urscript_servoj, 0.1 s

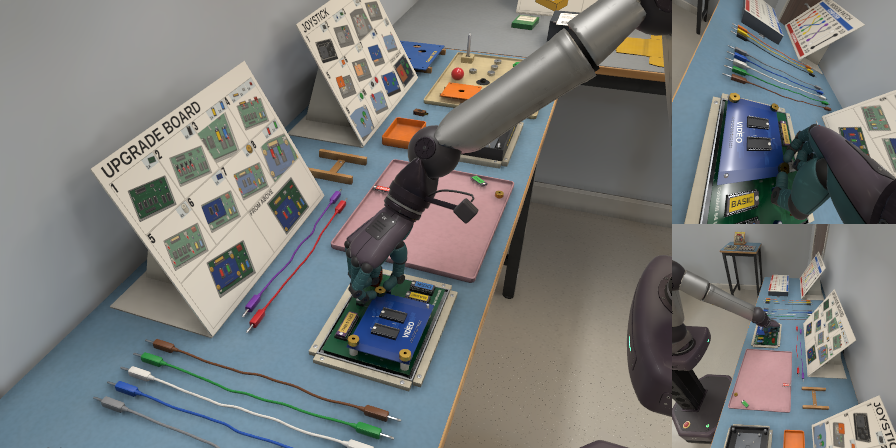R joints 20 29 32 105 27 28 -72, 523 144 29, -1 -1 -100, 54 84 -2, 7, tips 17 31 106, 18 62 108, 6 44 74, -10 40 66, -21 39 60. Torso joints 596. Base. Camera 276 859 693, 33 -75 -57, -92 -39 -3
servoj([0.3413, 0.5062, 0.5584, 1.8338, 0.4661, 0.4970, -1.2623])
rq_move(237)
set_thumb([0.017, 0.031, 0.106])
set_index([0.018, 0.062, 0.108])
set_middle([0.006, 0.044, 0.074])
set_ring([-0.010, 0.040, 0.066])
set_little([-0.021, 0.039, 0.060])
set_torso([0.596])
set_base([0.000, 0.000, 0.0000])

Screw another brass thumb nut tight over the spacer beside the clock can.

servoj([0.3970, 0.6990, 0.6665, 1.5837, 0.2860, 0.9350, -1.6574])
rq_move(243)
set_thumb([0.017, 0.029, 0.106])
set_index([0.019, 0.056, 0.108])
set_ring([-0.010, 0.040, 0.065])
set_little([-0.021, 0.039, 0.059])
set_base([0.000, 0.000, 0.0001])
